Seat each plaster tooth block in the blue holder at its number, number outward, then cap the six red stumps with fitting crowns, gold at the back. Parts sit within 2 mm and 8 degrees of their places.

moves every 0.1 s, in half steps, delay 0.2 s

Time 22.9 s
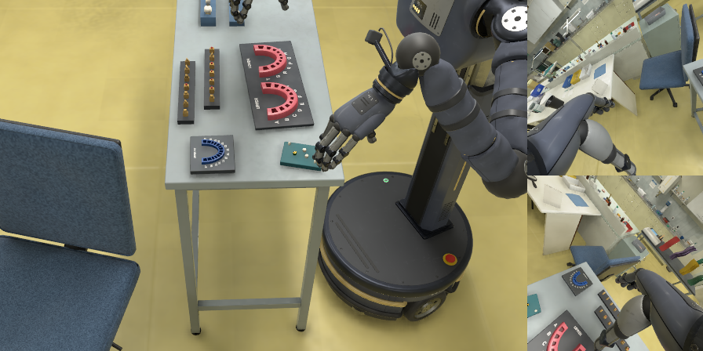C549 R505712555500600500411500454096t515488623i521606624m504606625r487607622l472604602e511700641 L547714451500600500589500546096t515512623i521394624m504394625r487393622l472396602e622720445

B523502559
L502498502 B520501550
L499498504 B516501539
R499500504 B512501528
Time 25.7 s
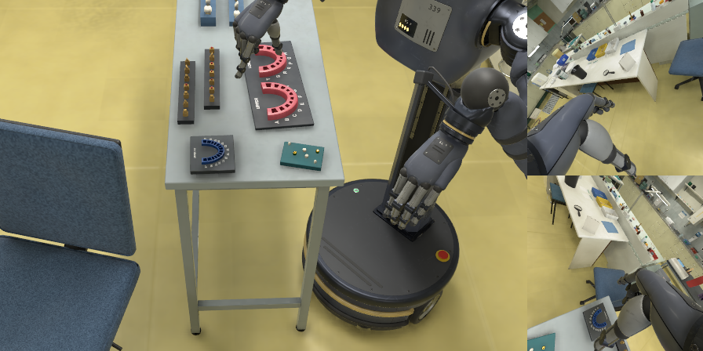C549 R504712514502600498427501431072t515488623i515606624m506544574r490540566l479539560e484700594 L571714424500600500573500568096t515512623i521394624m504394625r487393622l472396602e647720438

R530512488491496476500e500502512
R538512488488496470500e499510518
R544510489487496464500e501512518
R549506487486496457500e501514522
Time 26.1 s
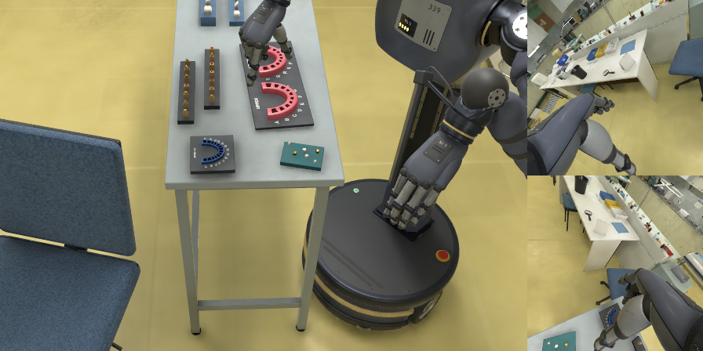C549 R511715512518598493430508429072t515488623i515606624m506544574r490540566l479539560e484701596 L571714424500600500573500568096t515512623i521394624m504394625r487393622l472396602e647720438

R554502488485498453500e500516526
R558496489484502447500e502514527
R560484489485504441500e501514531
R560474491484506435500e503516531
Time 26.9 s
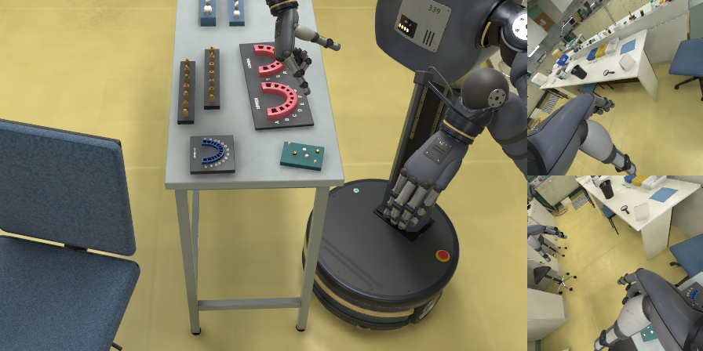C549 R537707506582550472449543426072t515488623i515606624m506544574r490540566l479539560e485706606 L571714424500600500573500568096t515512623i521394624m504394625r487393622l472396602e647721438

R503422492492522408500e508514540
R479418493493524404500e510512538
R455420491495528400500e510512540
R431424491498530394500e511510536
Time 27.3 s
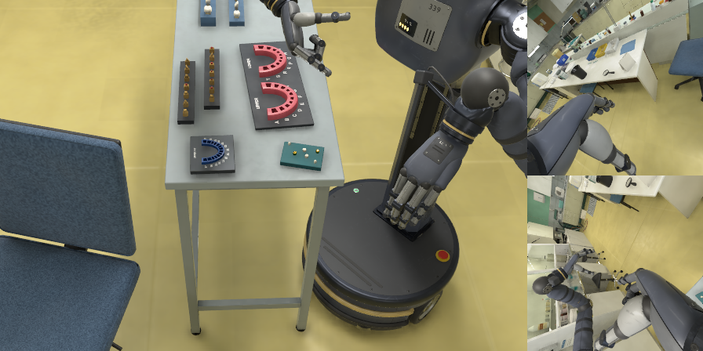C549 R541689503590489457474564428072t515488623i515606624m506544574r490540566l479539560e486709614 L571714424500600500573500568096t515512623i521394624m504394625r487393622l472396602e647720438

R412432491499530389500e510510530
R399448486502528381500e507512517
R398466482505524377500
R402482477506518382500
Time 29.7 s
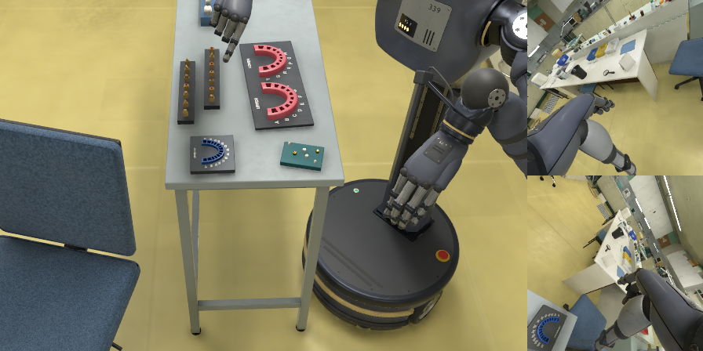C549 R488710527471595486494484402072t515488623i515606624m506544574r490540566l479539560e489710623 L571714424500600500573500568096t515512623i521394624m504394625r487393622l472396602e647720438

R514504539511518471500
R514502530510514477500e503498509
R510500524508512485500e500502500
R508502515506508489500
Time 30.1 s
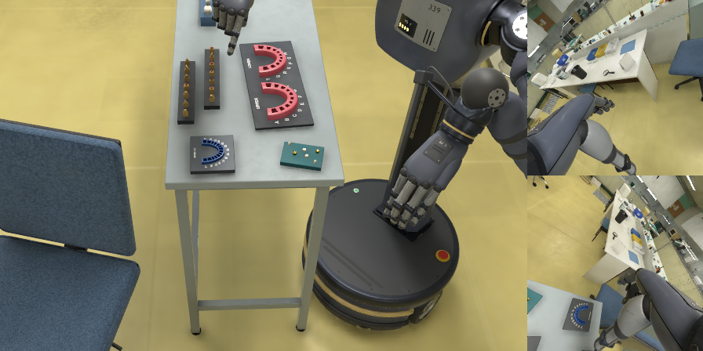C549 R492712537493600496476495403072t515488623i515606624m506544574r490540566l479539560e490709628 L571714425500600500573500568096t515512623i521394624m504394625r487393622l472396602e647720438

R505500509503504494500
R501498504
hold
hold
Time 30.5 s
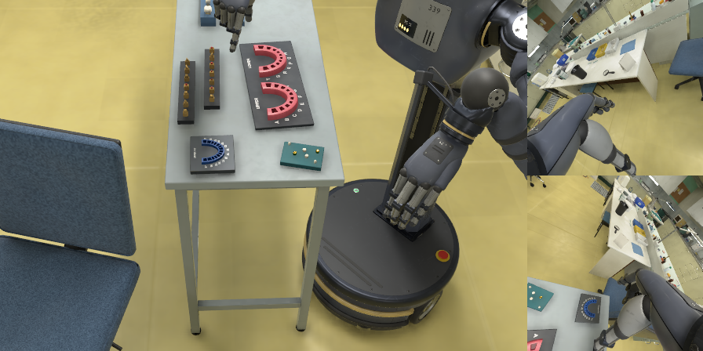C549 R494712540500600500471500404072t515488623i515606624m506544574r490540566l479539560e490709628 L571714424500600500573500568096t515512623i521394624m504394625r487393622l472396602e647720438

hold
R491500517501504508500t500508502i500492502
R484500536504508515500t500512501i500489501
R478500553505508517500t500512501i500488501
R472500564507508517500t500511500i500489500
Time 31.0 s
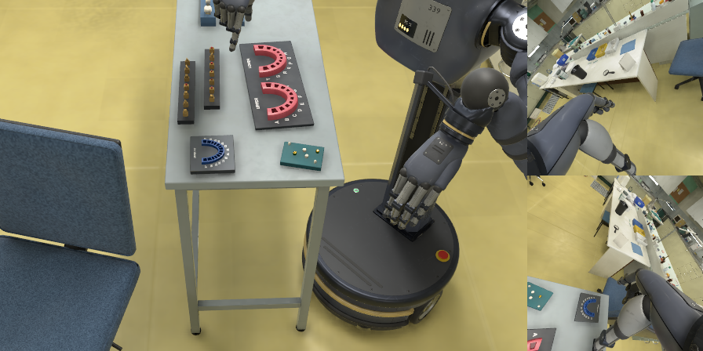C549 R492712542496600501469499405065t515492624i515601625m506544574r490540566l479539560e492708632 L571714424500600500573500568096t515512623i521394624m504394625r487393622l472396602e647720438

R466500576509510518500t500511500i500487500
R461502585511510518500t500511500i500488500
R455502594514508516500t500511500i500488500
R452500602512508516500t500510500i500488500
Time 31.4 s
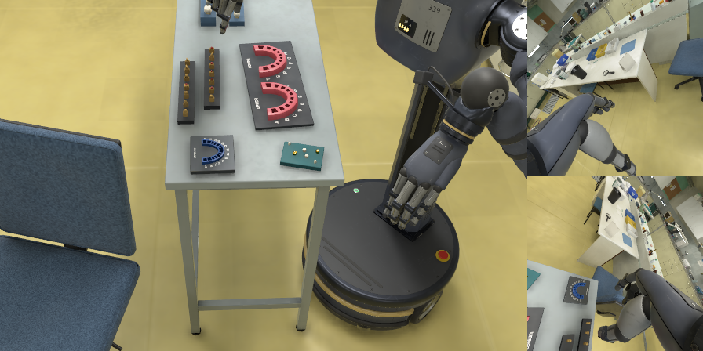C549 R486712555485599506464500407045t515505625i515587626m506544574r490540566l479539560e498703644 L571714424500600500573500568096t515512623i521394624m504394625r487393622l472396602e647720438

R451506606512508516500t500509500i500488500
R452518604510508516500t500509500i500495500
R453538598507508517500t500510500i500495500
R456560590507508519500t500502499i500495499
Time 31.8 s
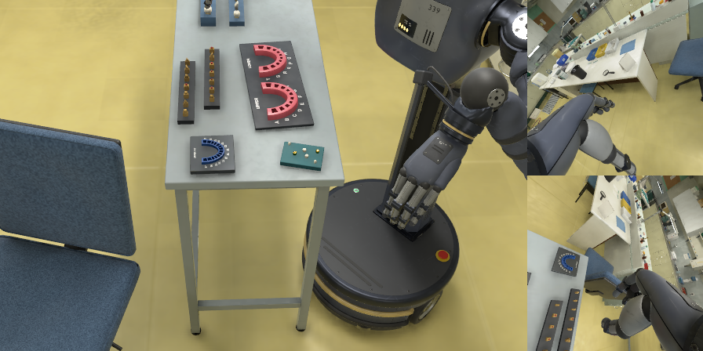C549 R475713577473595517458504409025t515518625i516571626m506544574r490540566l479539560e520681666 L571714425500600500573500568096t515512623i521394624m504394625r487393622l472396602e647720438

R462580577505508521500t501512497i502483496m500500498r500501498l500501498e559484521
R470594564503508521500t500503499i500497499m500500499r500501500l500501500e538498514
R478604549503508523500t501514497i501490497m500500498r500500498l500500499e519512511
R486610536501506522500t499497501i498508502m500500501r500500501l500500501e504534511
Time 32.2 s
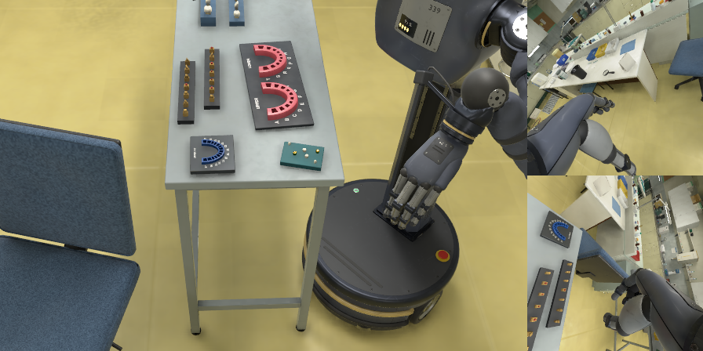C549 R465725596462589523452502412012t515526624i516562624m506544574r490540566l479539559e538673673 L571714424500600500573500568096t515512623i521394624m504394625r487393622l472396602e647720438

R490606523498504524500t500502500i500499500r500499500l500499500e496560514
R496600516500504524500t499494502i498508502r500500501l500500501e490576511
R499592508500504524500i499504501
R501584506500504524500
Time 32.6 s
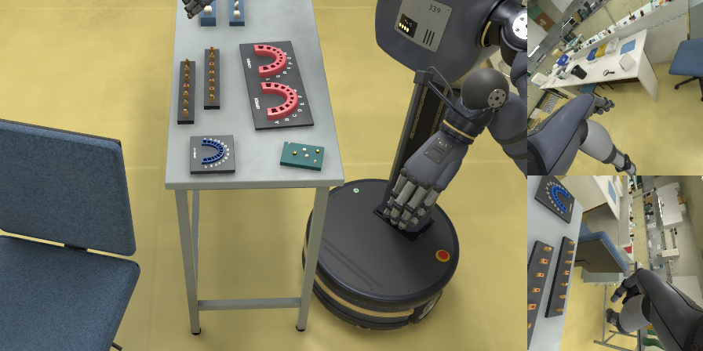C549 R461747606449582526448494415006t515532623i516561624m506544574r490540566l479539559e540680676 L571714424500600500573500568096t515512623i521394624m504394625r487393622l472396602e647720438

R502576502500504524500
R502568500502506525500t500499500
R502558500505506523500i500501500e451524478
R502548500507506519500e434506468
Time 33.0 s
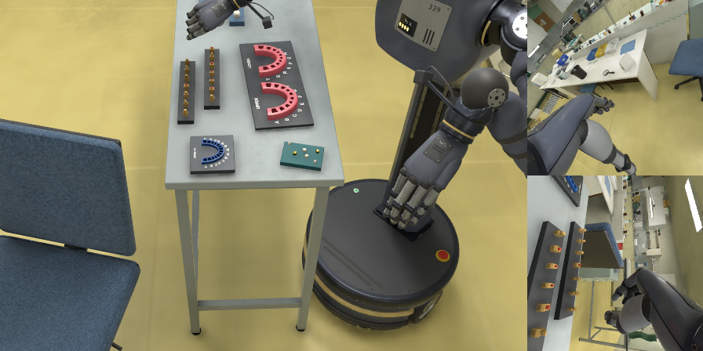C549 R461765607436572527447484417010t515529624i515564625m506544574r490540566l479539560e538695676 L571714425500600500573500568096t515512623i521394624m504394625r487393622l472396602e647720438

R502528498504504511500
R500508498
hold
hold
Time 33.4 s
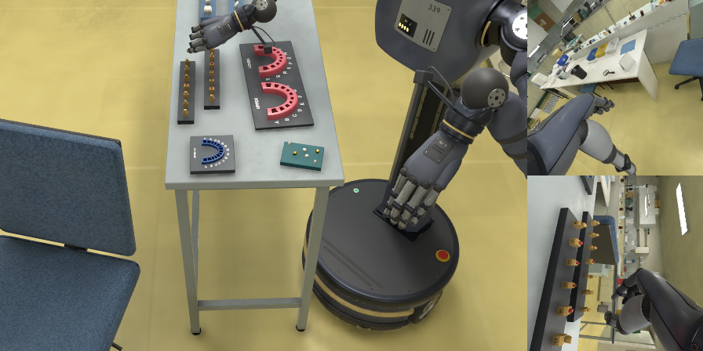C549 R460775607428561532446480418011t515528624i515565625m506544574r490540566l479539560e527698672 L571714424500600500573500568096t515512623i521394624m504394625r487393622l472396602e647720438

hold
R500500498503476496500e519484511
R503498494505454495500
R507496497509448493500
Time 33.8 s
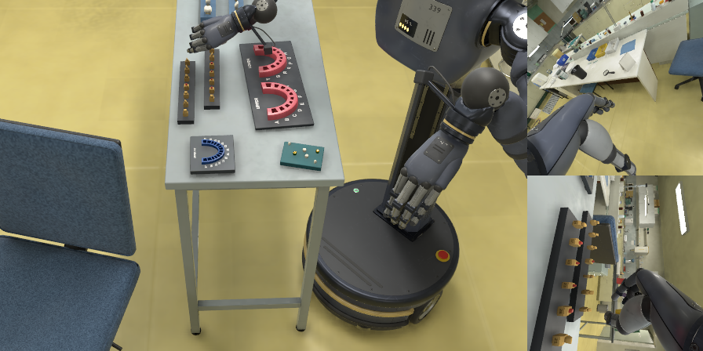C549 R460775607428562531448480417011t515528624i515565625m506544574r490540566l479539560e528697672 L571714424500600500573500568096t515512623i521394624m504394625r487393622l472396602e647720438

R507496493511446494500
R504498490511446494500
R501500492513448494500
R503500492515450496500e571594515
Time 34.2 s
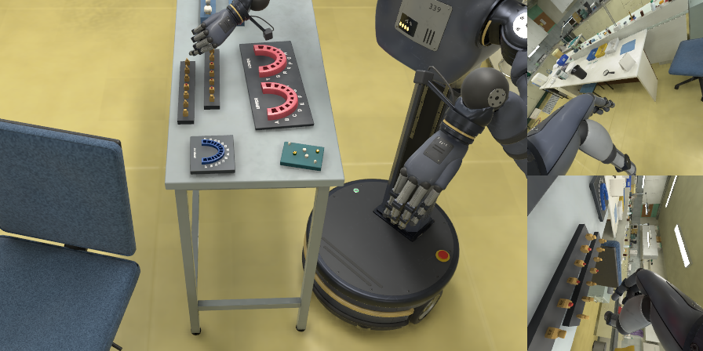C549 R461774605423563509478487403011t515528624i515565625m506544574r490540566l479539560e536694676 L571714425500600500573500568096t515512623i521394624m504394625r487393622l472396602e647720438

R505502491514452498500e552602502
R506500485514450500500e521576493
R505498483514448500500e490544488
R503498480514448502500e472522488
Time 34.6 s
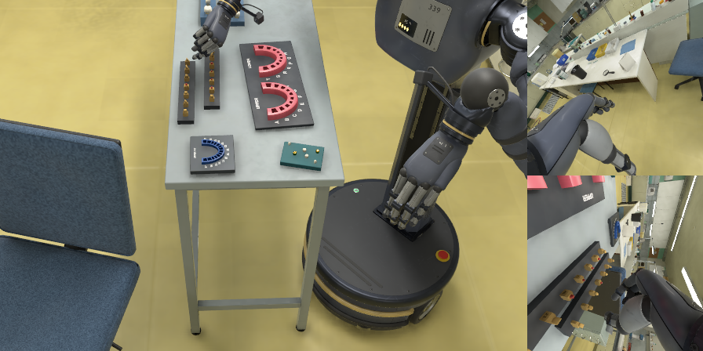C549 R462774602425565488514498401011t515528624i515565625m506544574r490540566l479539560e548710678 L571714425500600500573500568096t515512623i521394624m504394625r487393622l472396602e647720438

R503500480514448504500e460510486
R505500483514448504500e456504485
R503500480511448506500
R503500480509448505500
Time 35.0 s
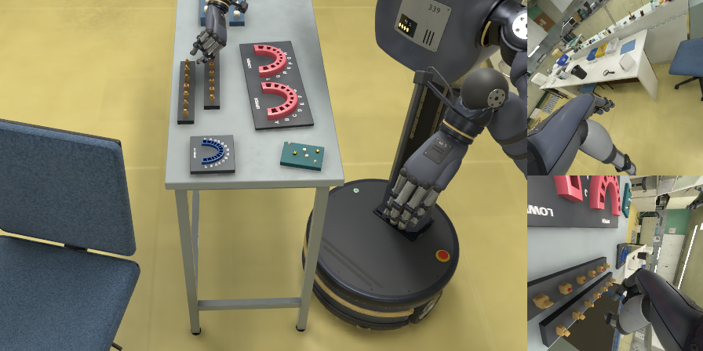C549 R463774597433566467551509414011t515528624i515565625m506544574r490540566l479539560e543716676 L571714424500600500573500568096t515512623i521394624m504394625r487393622l472396602e647720438

R503500480507448505500
R501500482507446507500e431460475
R501500482505446507500e426444470
R501500482505446505500e417438459
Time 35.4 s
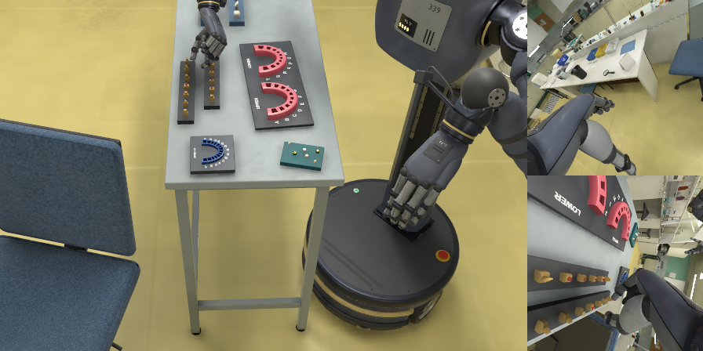C549 R465774592447566447579517441011t515528624i515565625m506544574r490540566l479539560e532714672 L571714424500600500573500568096t515512623i521394624m504394625r487393622l472396602e647720438

R499500482503444505500e420442451
R499500482504444503500e423456446
R499500482502444502500
R499500482502444502500
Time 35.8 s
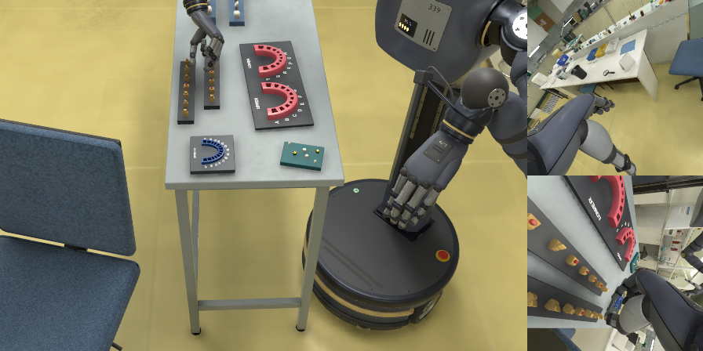C549 R466774588469566432595522479011t515528624i515565625m506544574r490540566l479539560e515702663 L571714425500600500573500568096t515512623i521394624m504394625r487393622l472396602e647720438

R498500484502444502500e445490437 Le500500500
R498500484502444502500e453500436
R498502484502444502500e457504435
R497498481501444504500e461504437
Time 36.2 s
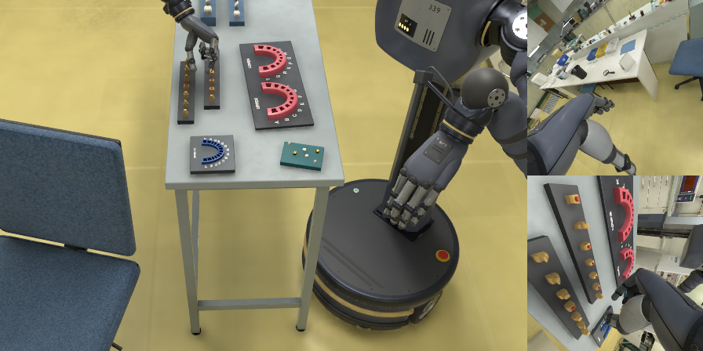C549 R466774584498567426595524520011t515528624i515565625m506544574r490540566l479539560e501697650 L571714424500600500573500568096t515512623i521394624m504394625r487393622l472396602e647720438

R498500484501444504500
R498500484499444504500
R498500484499444504500
R498500486497444504500
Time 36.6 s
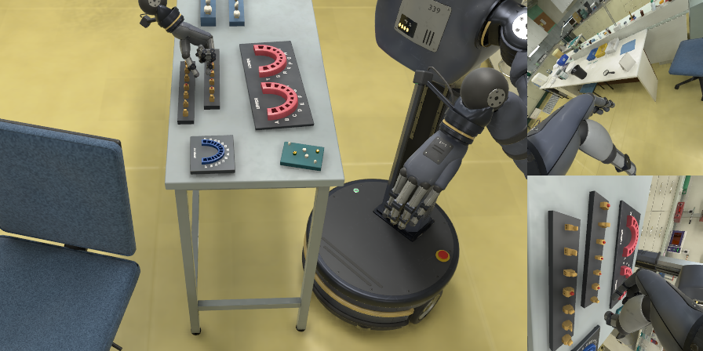C549 R467774581528567432578526557011t515528624i515565625m506544574r490540566l479539560e493698637 L571714424500600500573500568096t515512623i521394624m504394625r487393622l472396602e647720438

R498500486495448505500
R500500490497468504500
R501500496500488502500
hold
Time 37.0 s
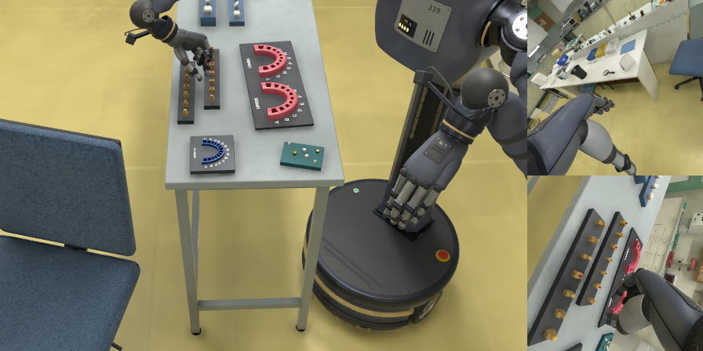C549 R468774578553567448545530584011t515528624i515565625m506544574r490540566l479539560e488698624 L571714424500600500573500568096t515512623i521394624m504394625r487393622l472396602e647720438

hold
R494492499511520510500
R486484496522540517500
R475482492525548520500
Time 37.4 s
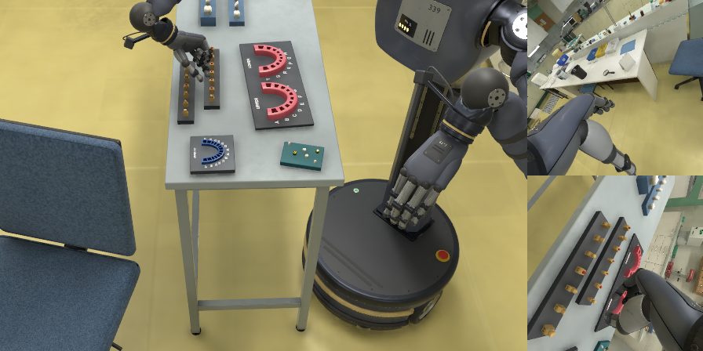C549 R468774578554567449543530585011t515528624i515565625m506544574r490540566l479539560e488698624 L571714425500600500573500568096t515512623i521394624m504394625r487393622l472396602e647720438

R463488488528548518500
R450492484530548515500
R440496481530548513500e485492453
R442504481533548509500e483494439
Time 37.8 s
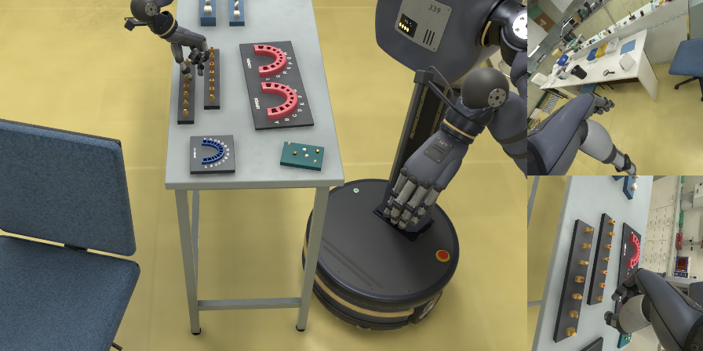C549 R462772576527582450565523573011t515528624i515565625m506544574r490540566l479539560e489695627 L571714425500600500573500568096t515512623i521394624m504394625r487393622l472396602e647720438

R454514483533548507500
R491524491534546505500
R526530500532546501500
R538530504533548499500e501510506
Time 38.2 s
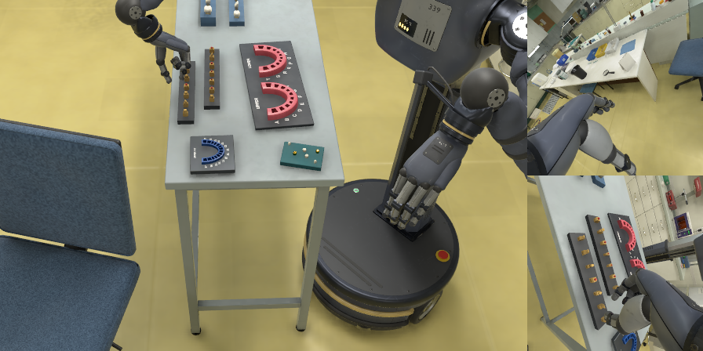C549 R449773573505594466586513550011t515528624i515565625m506544574r490540566l479539560e485694615 L571714424500600500573500568096t515512623i521394624m504394625r487393622l472396602e647720438

R532528505533546497500e500516498
R518526501527540494500e498518486
R509522497519530493500e497518479
R502514498511516496500
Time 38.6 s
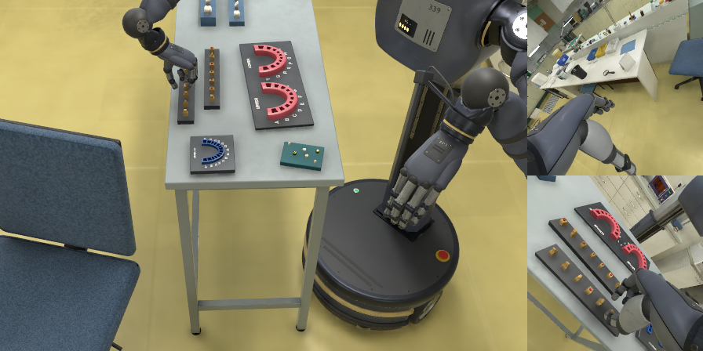C549 R455780574498600490598504520011t515528624i515565625m506544574r490540566l479539560e485697614 L571714425500600500573500568096t515512623i521394624m504394625r487393622l472396602e647720438

R500504500504506499500
hold
R502500500
hold
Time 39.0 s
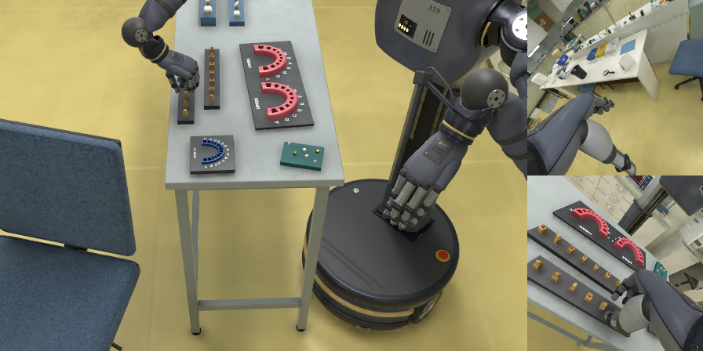C549 R456783574500600500600500505011t515528624i515565625m506544574r490540566l479539560e485699611 L571714424500600500573500568096t515512623i521394624m504394625r487393622l472396602e647720438

R499508504
R499516508
R501520508
R501520506
